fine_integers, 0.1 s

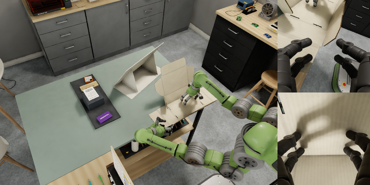R 638 -53 880, 14 1 -99, -2 100 1, 84, tips 19 -50 146, 18 50 146, -18 50 147, -18 -50 147. L 518 233 905, 14 -87 -47, -94 -26 21, 45, tips 19 31 147, 18 -30 146, -18 -31 147, -18 30 146. Base. Camera -27 791 2075, 57 -35 -75, -51 -86 1
63798,-5281,87954,-310,29963,155,8408,1855,-5006,14623,1842,5002,14606,-1842,4955,14680,-1842,-4987,14685,51811,23324,90466,18209,-12111,8891,4516,1853,3072,14677,1842,-3043,14612,-1842,-3118,14687,-1842,3047,14647,0,0,0

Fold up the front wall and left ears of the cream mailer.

63523,-5348,85826,-293,29952,14,9536,1776,-5136,14700,1842,5972,14748,-1842,5047,14663,-1842,-5017,14683,46863,21592,90327,17925,-12572,8912,4540,1853,2991,14674,1842,-2984,14691,-1842,-3056,14686,-1842,3074,14653,-10,-2,2
